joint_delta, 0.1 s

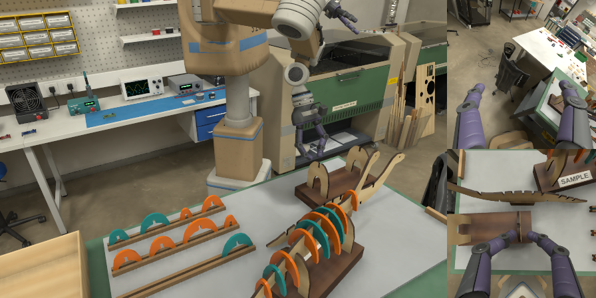R joints 90 31 -127 121 -76 -36 -40, 346 -330 168, 31 -29 -91, -72 -69 -3, 17, tips 0 -17 146, 0 17 146. L joints 39 78 -19 142 -59 -21 -124, 424 295 437, 78 -35 -52, -12 -90 43, 126, tips 0 75 146, 0 -74 147. Torso joints 738. Base. Camera 381 -1117 619, -33 81 -49, 94 35 -6

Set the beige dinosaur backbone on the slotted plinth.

R523569514492544540475501t500500500i500501500 L503498499500497500502500 B500500500
